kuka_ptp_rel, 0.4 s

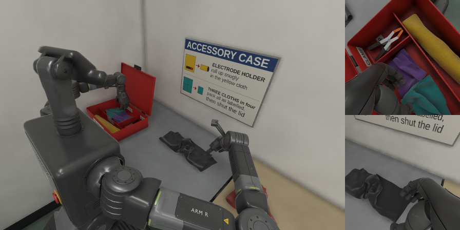R joints 79 66 -73 103 92 -56 40, 498 -232 974, -18 48 -86, 98 11 -14, 60, tips 14 9 124, 21 84 125, 4 84 125, -13 85 122, -28 87 109. L joints 83 66 -79 77 84 -91 -82, 466 517 917, 3 62 -79, 3 79 62, 40, tips 15 -20 124, 21 -74 125, 4 -74 126, -12 -75 122, -27 -77 110. Torso joints 277. Base. Camera -86 -470 1559, 64 54 -55, 67 -74 5

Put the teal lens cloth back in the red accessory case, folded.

R: GRIP(60.2)
L: PTP_REL {A1 0.67, A2 -0.14, A3 0.45, A4 0.37, A5 0.01, A6 -1.14, A7 0.46}
L: GRIP(39.8)
